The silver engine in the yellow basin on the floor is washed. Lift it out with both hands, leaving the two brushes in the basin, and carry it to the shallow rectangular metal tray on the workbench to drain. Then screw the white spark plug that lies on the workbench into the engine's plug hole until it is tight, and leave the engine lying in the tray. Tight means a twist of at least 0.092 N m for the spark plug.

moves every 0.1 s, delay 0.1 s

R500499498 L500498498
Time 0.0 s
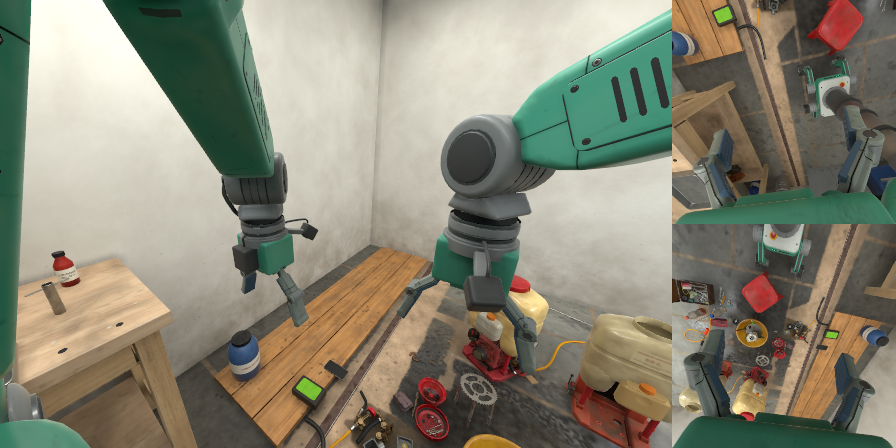C520 R539559307500600500419500559116e568476233 L474569333500600500581500441116e478465263 E537520

E490510
E465535
E431569
E401599
E387613
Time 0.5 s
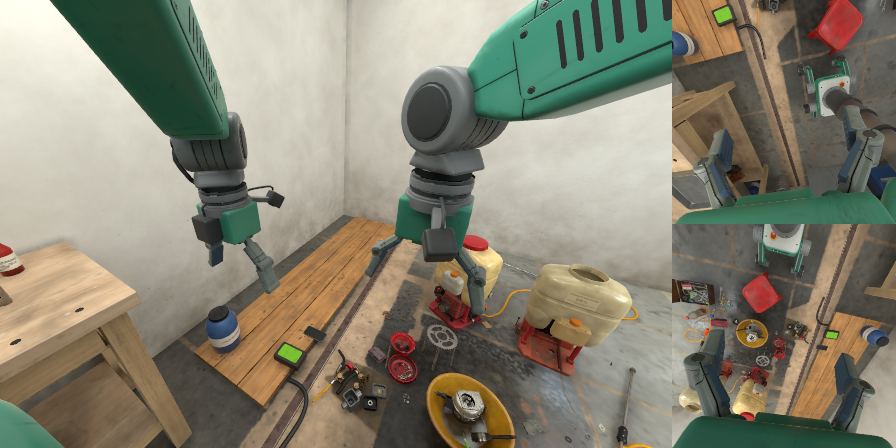C533 R520554314500600500408500540116e565470248 L451563325500600500592500460116e470459258 E524533

E392608
E416584
hold
R501498499
hold
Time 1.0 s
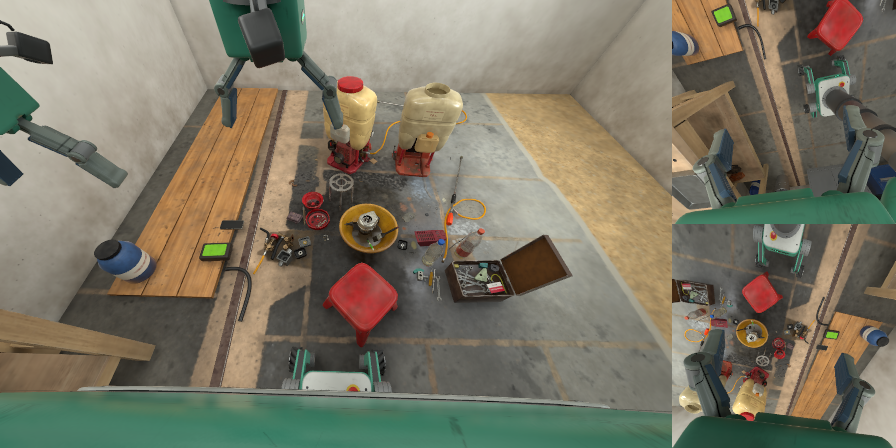C557 R484545319500600500400500501116e551462275 L416554302500600500600500499116e460450248 E500557

hold
hold
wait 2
B499498501
B494492506
B487482513
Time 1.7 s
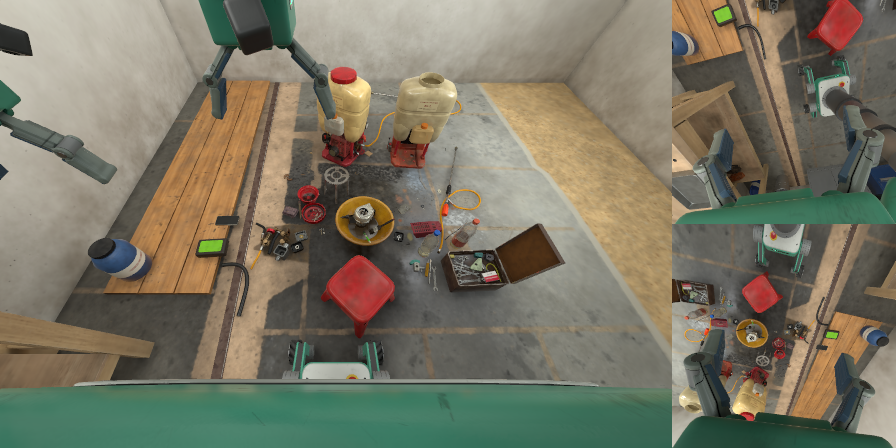C557 R483545319500600500400500500116e551461276 L416554301500600500600500500116e460450247 E500557

B480471521
B475460527
B470453533
B466448536
B464446538
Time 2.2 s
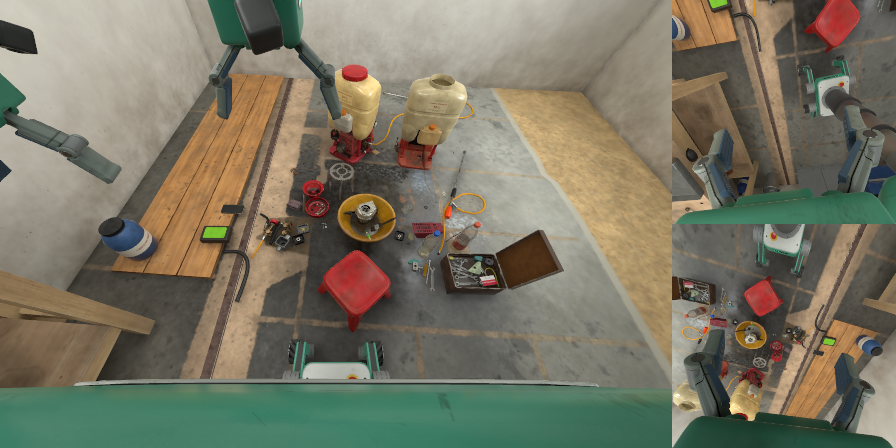C557 R486544319500600500400500500116e558461274 L418554301500600500600500500116e467451244 E500557

B465447538
B467450537
B470455533
B474462527
B480471521
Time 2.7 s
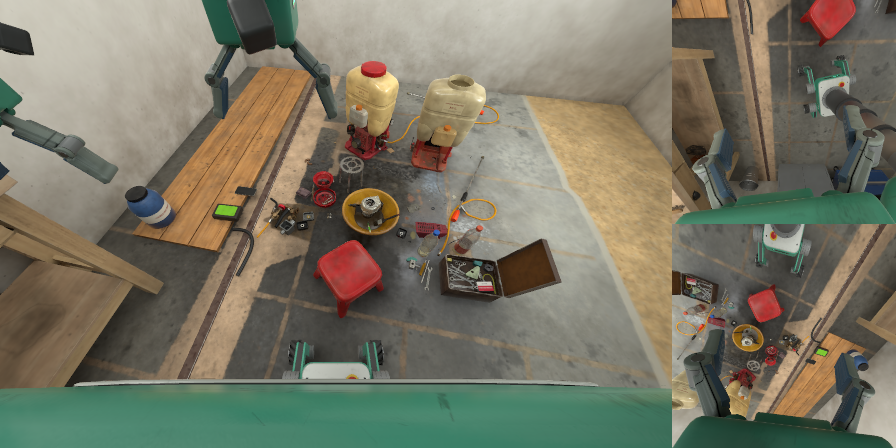C557 R483544320500600500400500500116e551462276 L415554301500600500600500500116e460450247 E500557

B487482514
B495492506
B501493505
B506487512
B510476521
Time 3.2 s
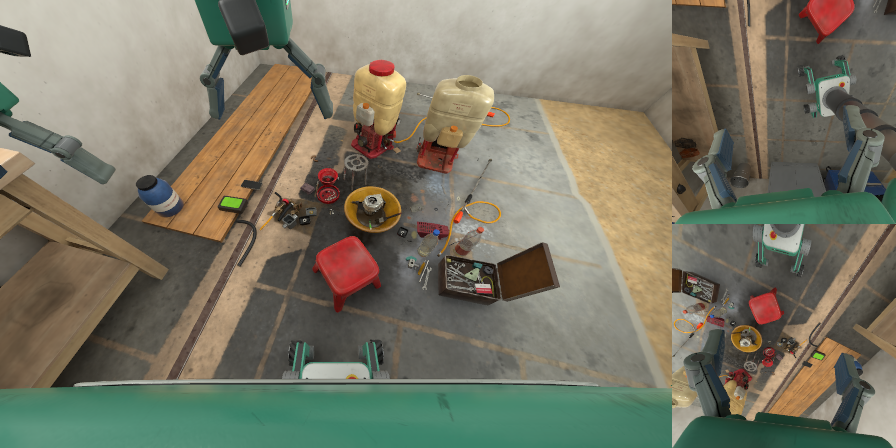C557 R482544320500600500400500500116e549462277 L415554301500600500600500500116e458450249 E500557

B515466529
B518457537
B521450544
B524445549
L502498500 B527442553
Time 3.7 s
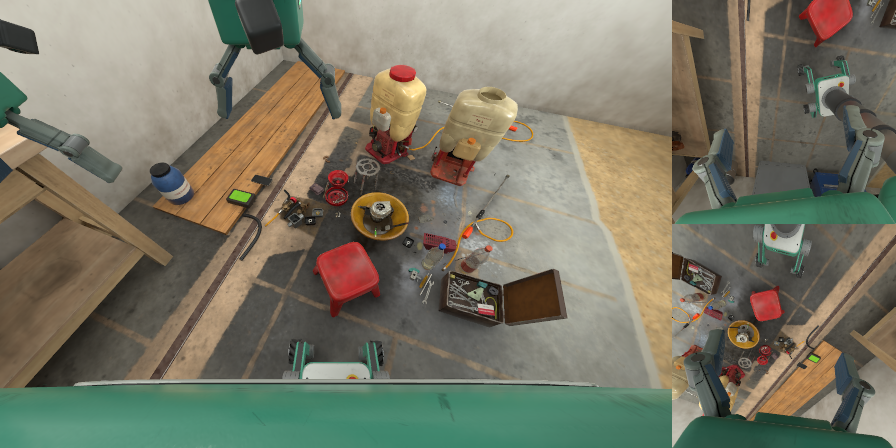C557 R486544319500600500400500500116e556461276 L418554301500600500600500500116e465451247 E500557

B528440556
B529438557
B529438557
B528440555
B526443552
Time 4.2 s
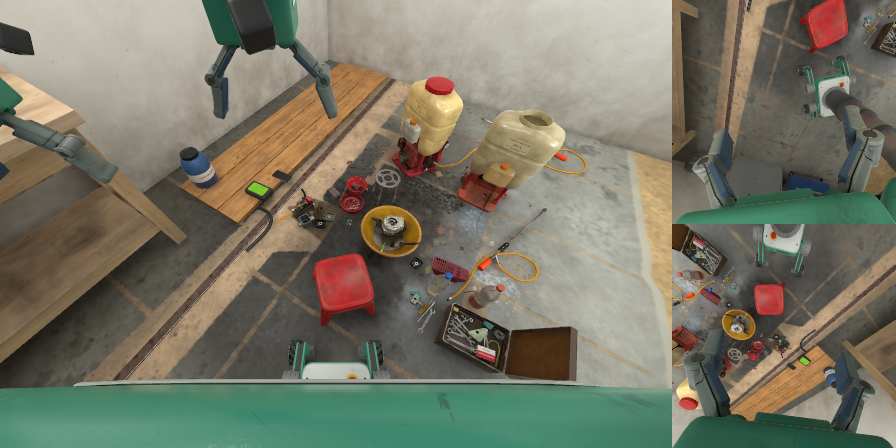C557 R484544319500600500400500500116e553461278 L416554301500600500600500500116e463450248 E500557

B524447548
B521453542
B517461535
B512470527
B508480519
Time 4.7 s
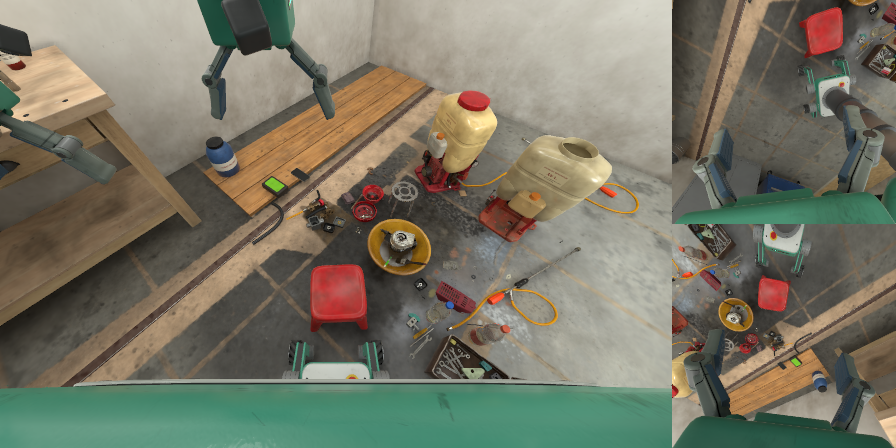C557 R483545319500600500400500500116e549462276 L415554301500600500600500500116e458450247 E500557

B504490510
hold
hold
hold
hold
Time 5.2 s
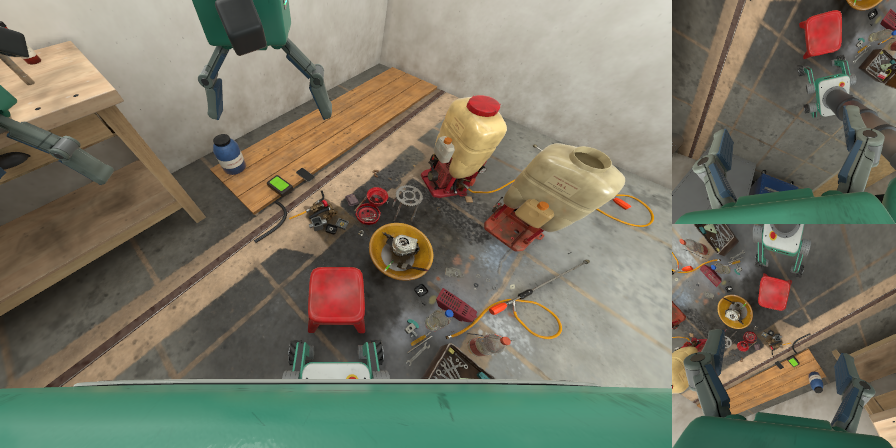C557 R482545319500600500400500500116e549462276 L414554301500600500600500500116e458450248 E500557

hold
hold
hold
hold
hold
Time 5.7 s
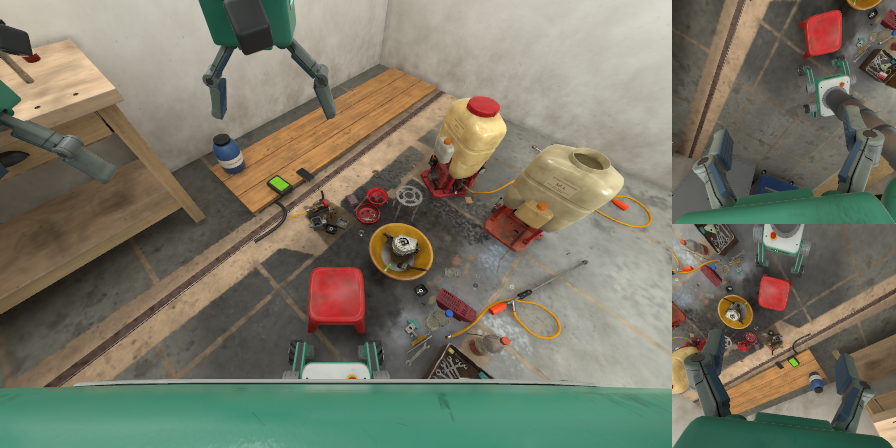C557 R483544319500600500400500500116e551461276 L416554301500600500600500500116e460450248 E500557

hold
L501499499
L501501499499502501500
L501504500497504502500
L501508502494506503500e494503516
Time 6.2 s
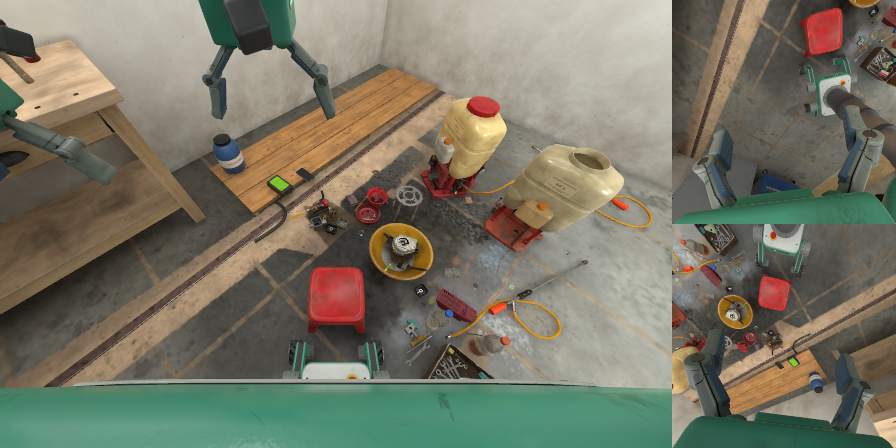C557 R483544319500600500400500500116e551461276 L416555301499600499600501498116e460450248 E500557

L500512504492509503500e490503521
L500517505491512504500e490506527
L500521506489514505500e490509531
L501524509488517505500e488512535
L502528511488519505500e487515539
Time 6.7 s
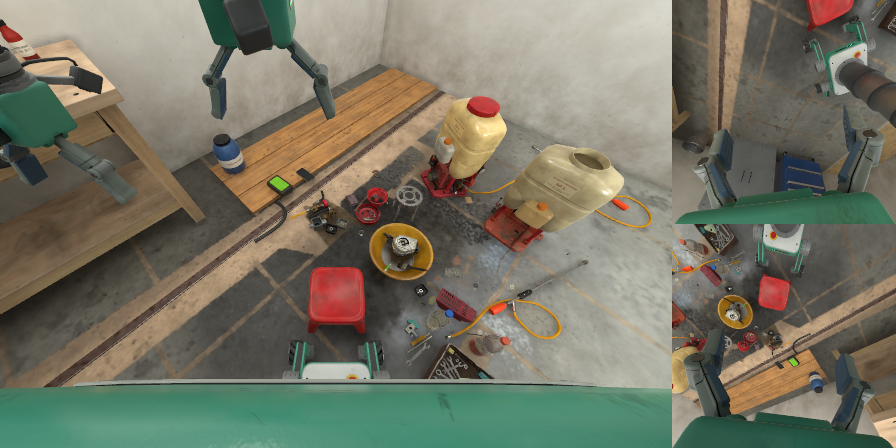C557 R483544319500600500400500500116e551461276 L415564304490598483597506477116e456453259 E500557

L503533513488521504500e486518542
L505537515488523503500e484523544
L508542518489525502500e483528545
L512546520491526501500e482532546
L515550520492526499500e481537545
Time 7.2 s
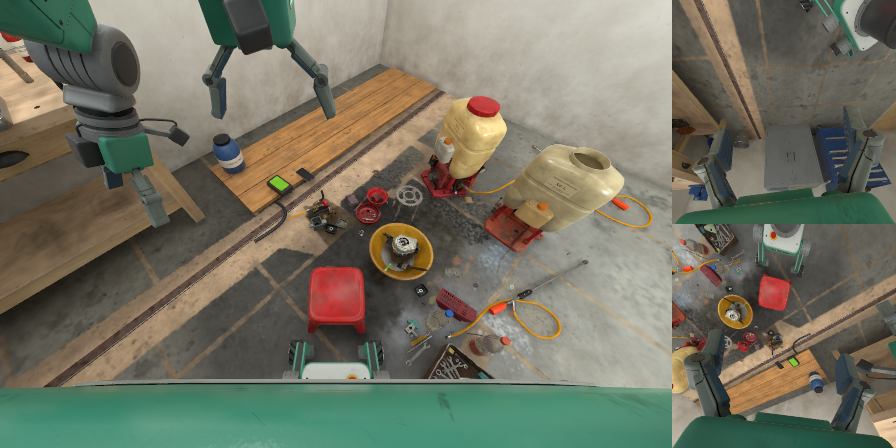C557 R483544319500600500400500500116e551461276 L418584313474591469579501438116e448463281 E500557

L519554521494526497500e480542544
L524558520495525495500e480547541
L528559520497524493500e480550538
L531561518499522491500e479553534
L533560517501520489500e479554529
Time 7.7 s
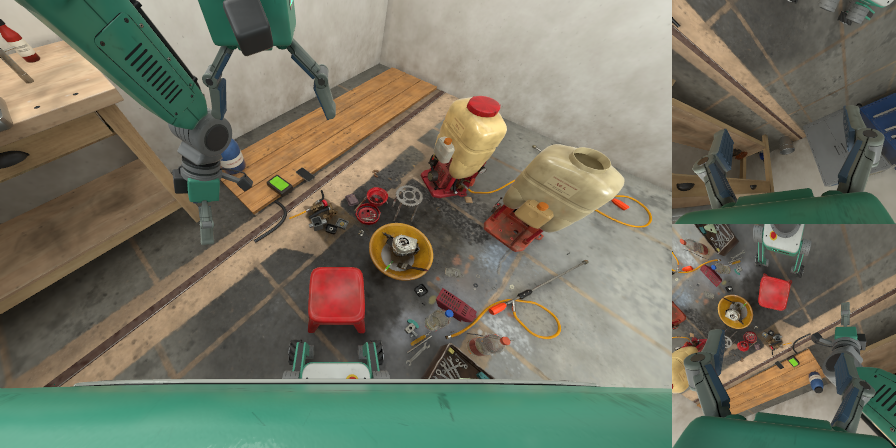C557 R483545319500600500400500500116e551461275 L429616324468591472543488410116e439486303 E500557

L534558515503518488500e479556524
L534555513504515488500e479556519
L532552511505513489500e480557515
L529549510506510489500e480554510
L525544509506508489500e481551506
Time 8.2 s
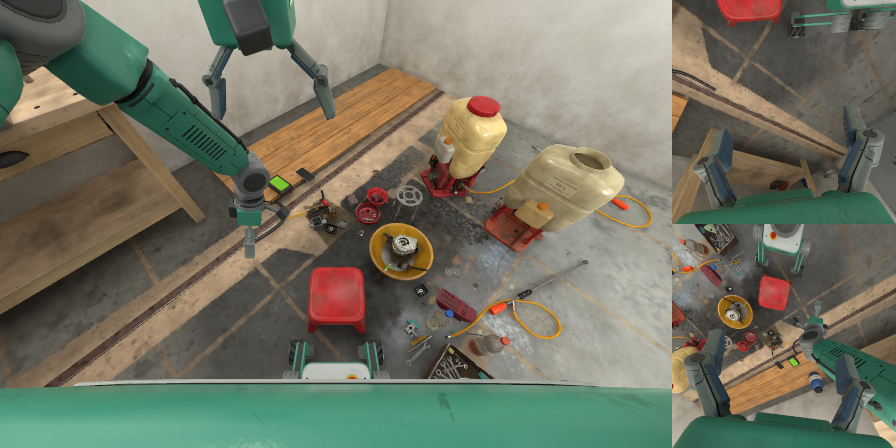C557 R483544319500600500400500500116e551461275 L448649332482597485511487401116e426521316 E500557

L521540508506506490500e483548503
L518536507506505492500e483544499
L513532505506503493500e484540497
L509527503505502494500e486535496
L507522503505502495500e490530496
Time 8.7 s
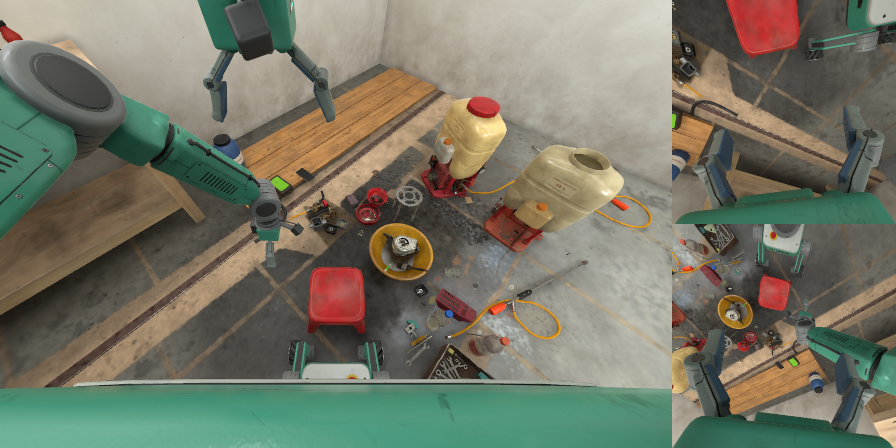C557 R483545319500600500400500500116e551461275 L456668336495600495502495400116e418543315 E500557

L505517503504501496500e493523496
L503513501503500497500e493519496
L501509501503500498500e495515497
L501504499e497509498
L501500499
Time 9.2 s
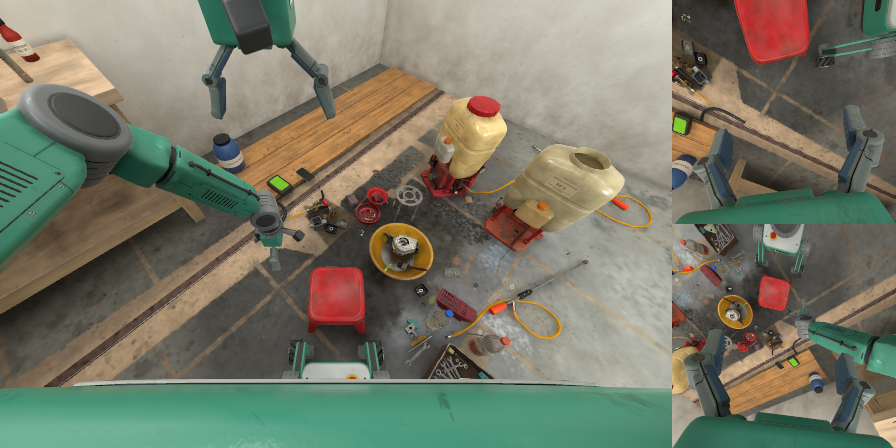C557 R484544319500600500400500500116e551461275 L457675337500600500500500400116e416550314 E500557

hold
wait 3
L502497499
L502497498
L502497498
hold
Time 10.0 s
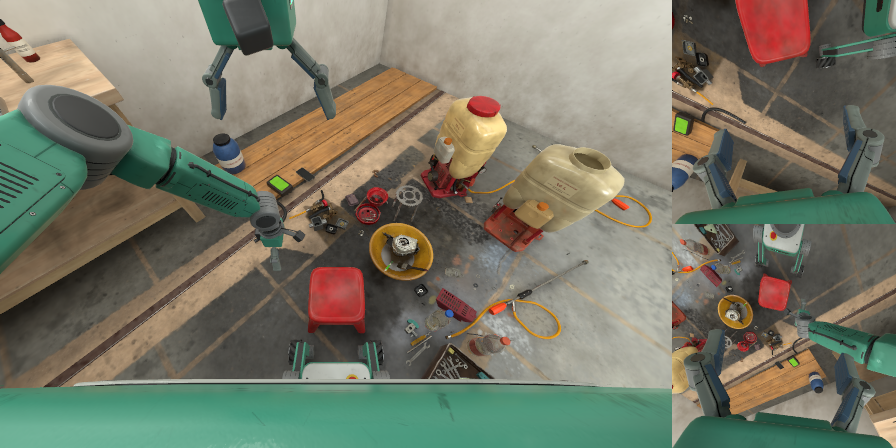C557 R484544319500600500400500500116e551461275 L458675337500600500500500400116e416551314 E500557

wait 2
R502499500
R503502503500498500500
R505506509501496501500
R508511516501493501500e507511518
R511517521501490501500e510516525
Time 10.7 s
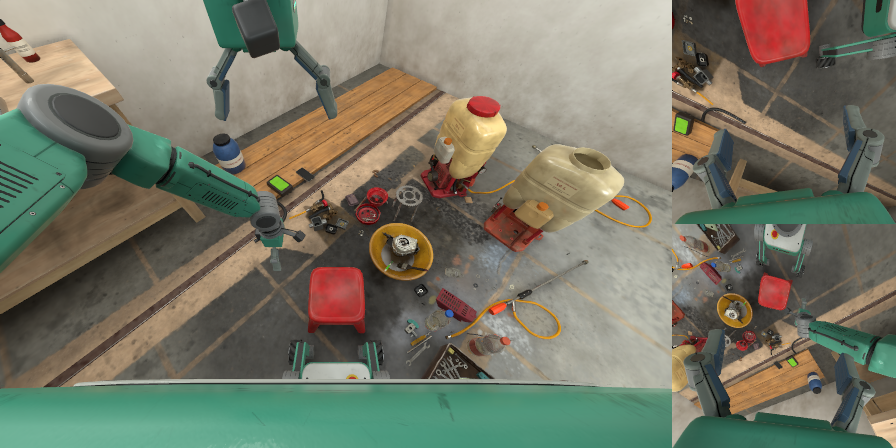C557 R484546321500600500400500497116e552462277 L458675337500600500500500400116e416551314 E500557

R514524527501488502500e512521529
R517530531502486502500e514525531
R520537533502483502500e516530534
R523544535503481501500e518536536
R527553535503480501500e520541536
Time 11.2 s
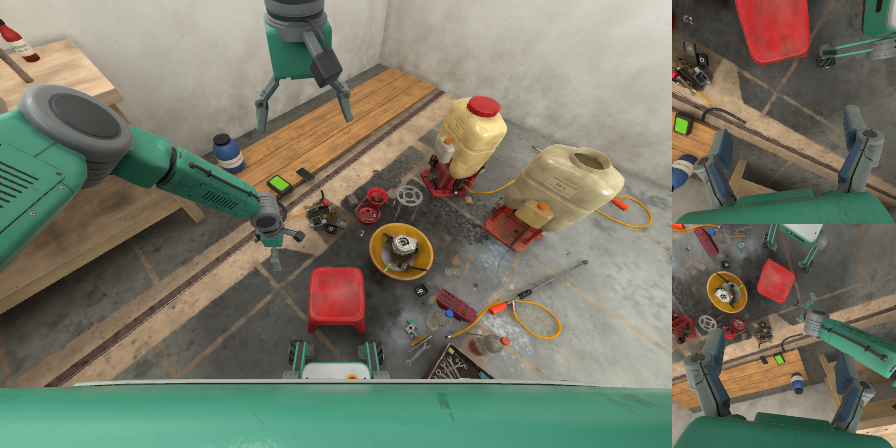C557 R491560336497600502404497473116e559473291 L458675337500600500500500400116e416551314 E500557

R530561533503479501500e521547535
R533567529503478500500e522551533
R536573524503476499500e523556530
R538578517503475499500e523559526
R540582510502475498500e524562521
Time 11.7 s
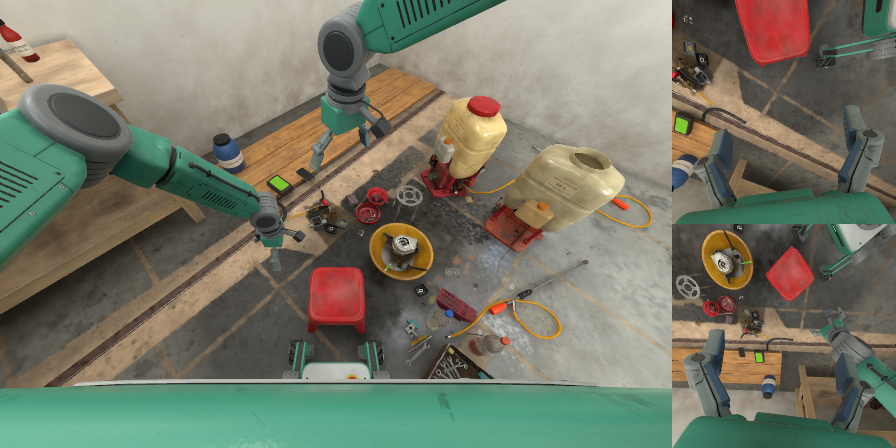C557 R507594353495600504422499438116e571497309 L458675337500600500500500400116e416550314 E500557

R540582502502475498500e523560515
R540581494502475498500e522559510
R540578487501476498500e523557505
R539574482500477498500e520555501
R536568477500478498500e518552498
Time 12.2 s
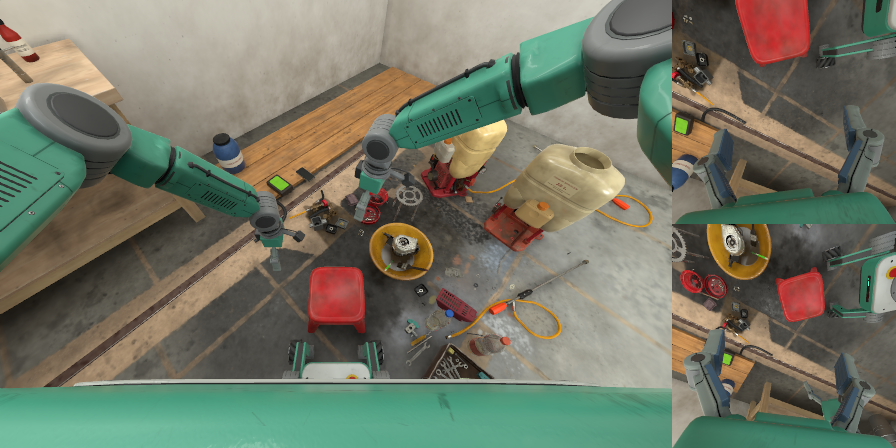C557 R530642352497600503462502408116e585534316 L457675337500600500500500400116e415551313 E500557

R531559474500480498500e517545495
R527550474499482498500e515539493
R523540477499485499500e512531493
R518531480499489499500e508525494
R513522485499492499500e505518495
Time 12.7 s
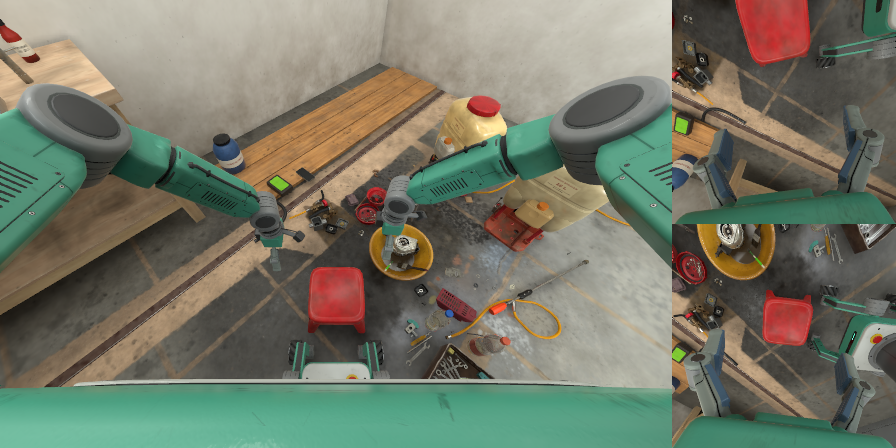C557 R544670340500600501494501400116e592552313 L457675337500600500500500400116e415550314 E500557

R507512490500495500500e503512497
R503503495
hold
R500498499
hold
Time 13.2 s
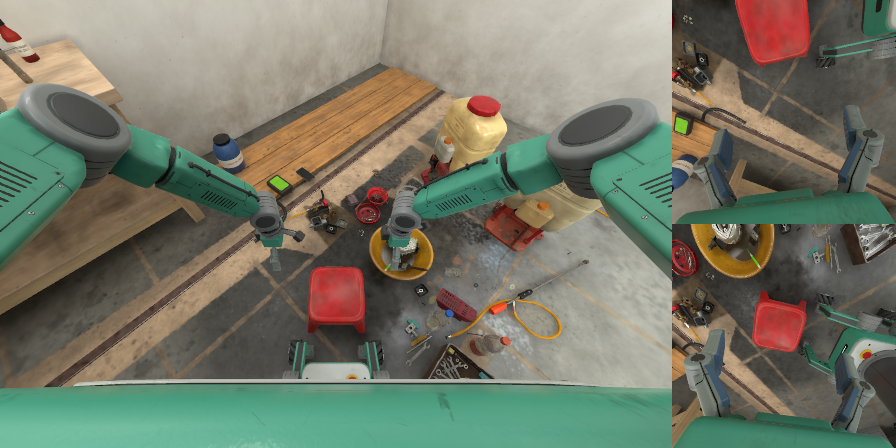C557 R547675337500600500500500400116e593554312 L457675337500600500500500400116e415550314 E500557

hold
hold
hold
R500497498
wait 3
L500499499
R500501499 L500501499
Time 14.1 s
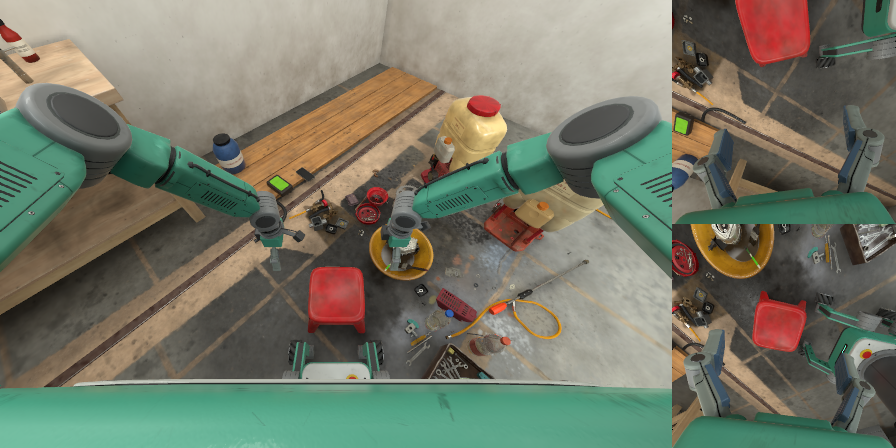C557 R547675337500600500500500400116e593553312 L457675337500600500500500400116e415550314 E500557

R500505499e499509499 L500505499e500509499
R500509499e500514500 L500509499e499513499
R500512499e500517500 L499512499e499517500
R500515499e500519500 L499515499e499519500
R500518499e499522500 L500518499e500522500
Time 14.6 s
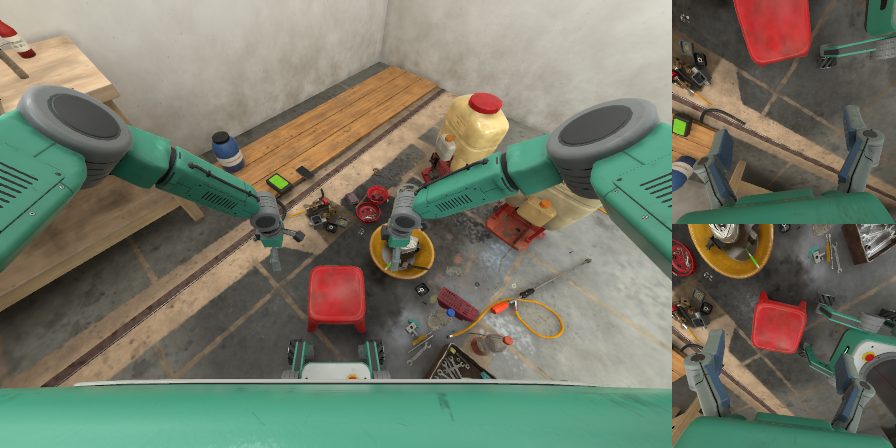C557 R547675337500600500500500400116e593554312 L457675337500600500500500400116e415550314 E500557

R500522499e499526500 L500522498e501526499
R500524499e498527499 L500524499e501528499
R500526499e497529499 L500526499e502529499
R500524499e498527499 L500524499e502528499
R500519499e499523500 L500519499e500523500
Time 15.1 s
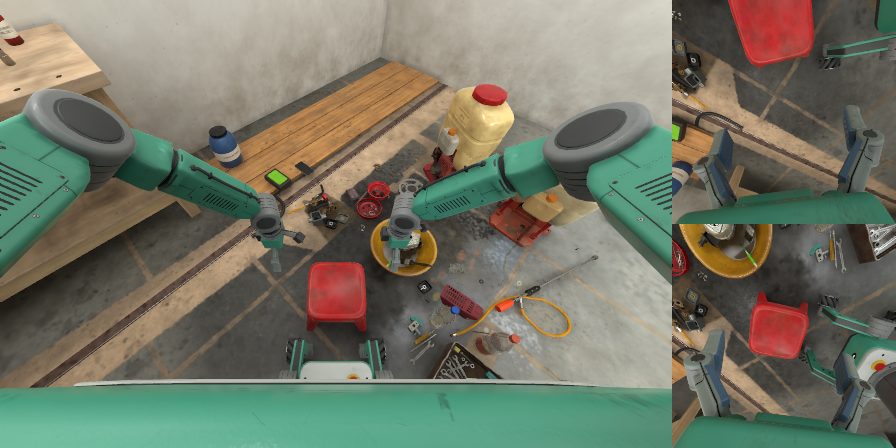C557 R547677337500600500500500400116e593555312 L457677337500600500500500400116e415552313 E500557

R500519499e499523500 L500519499e500523500
R500520499e499524500 L500520499e500524500
R500521499e499525499 L500521500e500525499
R500519499e499523499 L500519500e500523499
R500517499e499522499 L500518499e500522499
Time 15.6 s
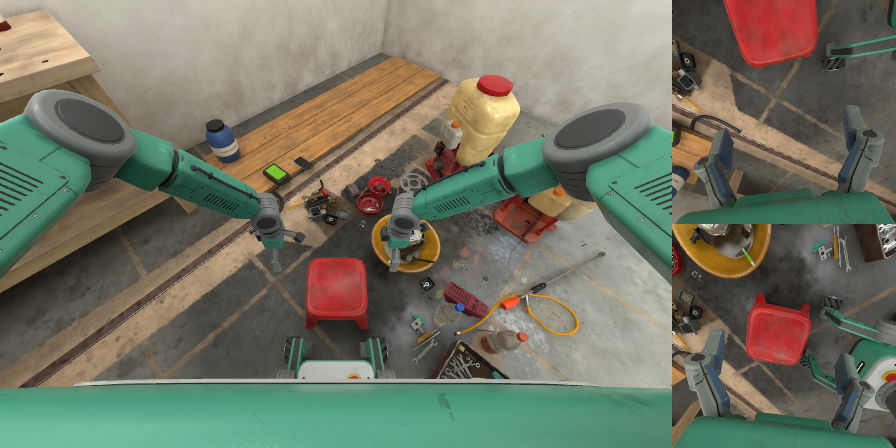C557 R547677337500600500500500400116e593554312 L457677337500600500500500400116e415551313 E500557

R500516499e499520500 L500516498e500520500
R500516499e500520500 L500516499e500520500
R500517499e500522500 L500517499e500521500
R500520499e499524500 L500520499e500523500
R500520499e499524500 L500520499e500524500
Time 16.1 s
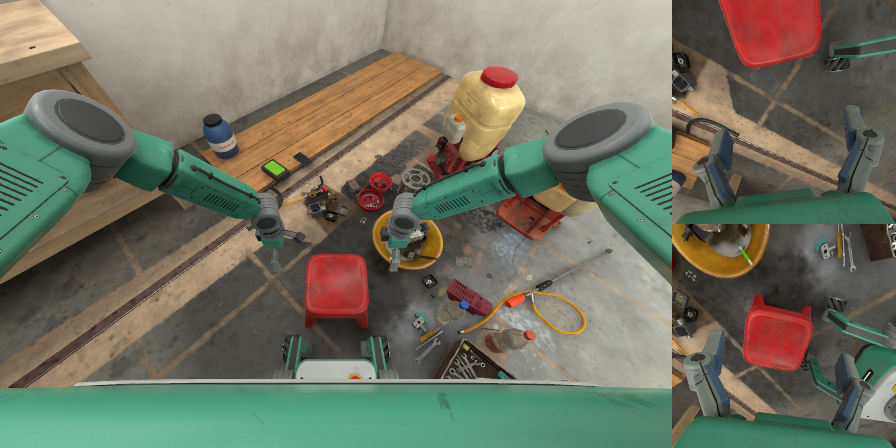C557 R547677337500600500500500400116e593555312 L457677337500600500500500400116e415552314 E500557

R500521499e499525500 L500521499e500525500
R500521500e499525499 L500521500e500525499
R500519499e499523499 L500519499e500523499
R500517499e499521500 L500517499e500521500
R500519499e499523500 L500519499e500522500
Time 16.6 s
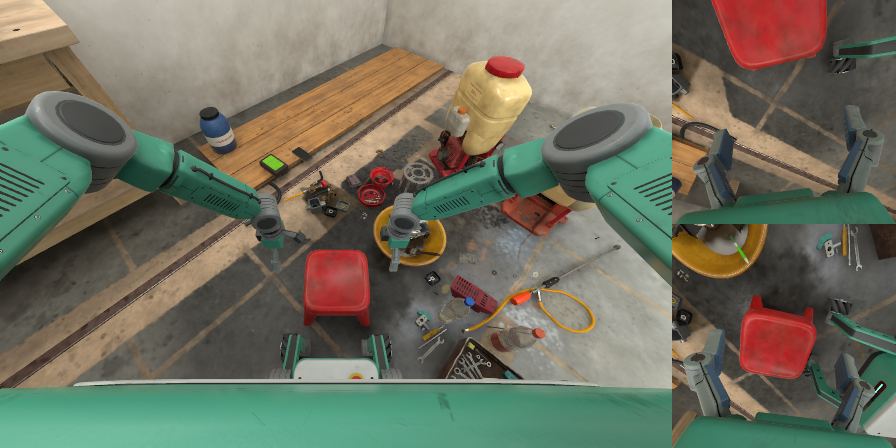C557 R547677337500600500500500400116e593554312 L457677337500600500500500400116e415551313 E500557

R500522499e499525500 L500521499e500525500
R500521499e499525499 L500521499e500525499
R500517499e500522499 L499518499e500522499
R500514500e500519500 L500515500e500518500
R500518499e499522500 L500518499e500521500
